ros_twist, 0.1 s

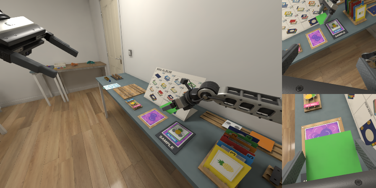R 549 -229 943, 62 34 -71, 49 -87 0, 95. L 440 178 1205, 13 -78 -61, -95 8 -31, 110. Base. Camera 131 -11 1245, 88 -10 -46, -12 -99 0

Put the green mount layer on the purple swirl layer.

right_twist: {linear: {x: 0.151, y: 0.105, z: -0.146}, angular: {x: 0.00, y: 0.00, z: 0.00}}
right_gripper: {position: 0.092}
left_twist: {linear: {x: 0.000, y: 0.000, z: 0.000}, angular: {x: 0.00, y: 0.00, z: 0.00}}
left_gripper: {position: 0.110}
cmd_vel: {linear: {x: 0.000, y: 0.000}, angular: {z: 0.00}}
